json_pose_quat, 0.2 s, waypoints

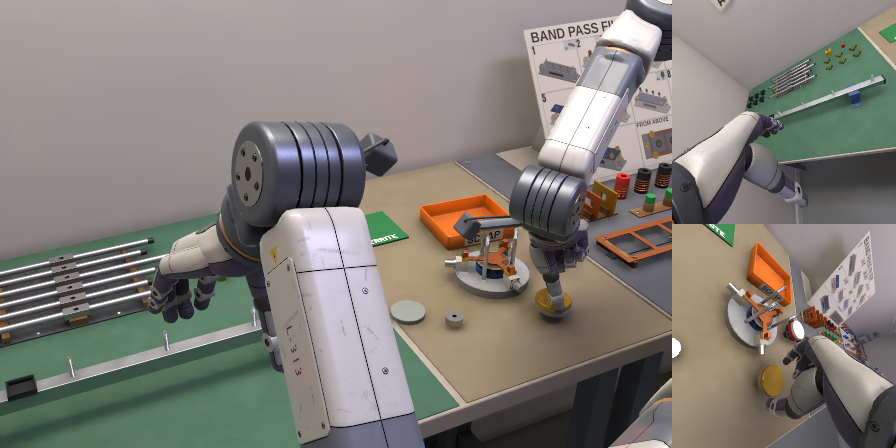R 394 -73 46, -24 -17 -96, 58 -82 0, 39, tips 15 10 125, 15 84 126, 6 43 73, -10 40 63, -22 39 59. L 438 446 241, 0 0 -100, -100 0 0, 96, tips 15 12 123, 21 -106 124, 4 -106 125, -13 -107 122, -28 -104 102. Base. Camera -7 771 665, 61 -62 -50, -72 -70 -1
{"right": {"position": [0.394, -0.073, 0.046], "rotation": [0.044, 0.943, 0.298, -0.142], "gripper": 0.039, "thumb": [0.015, 0.010, 0.125], "index": [0.015, 0.084, 0.126], "middle": [0.006, 0.043, 0.073], "ring": [-0.010, 0.040, 0.063], "little": [-0.022, 0.039, 0.059]}, "left": {"position": [0.438, 0.446, 0.241], "rotation": [0.000, 0.707, -0.707, 0.000], "gripper": 0.096, "thumb": [0.015, 0.012, 0.123], "index": [0.021, -0.106, 0.124], "middle": [0.004, -0.106, 0.125], "ring": [-0.013, -0.107, 0.122], "little": [-0.028, -0.104, 0.102]}, "base": [0.000, 0.000, 0.000]}

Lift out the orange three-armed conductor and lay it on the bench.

{"right": {"position": [0.393, -0.073, 0.053], "rotation": [0.045, 0.943, 0.299, -0.143], "middle": [0.006, 0.043, 0.074], "ring": [-0.010, 0.040, 0.064]}}
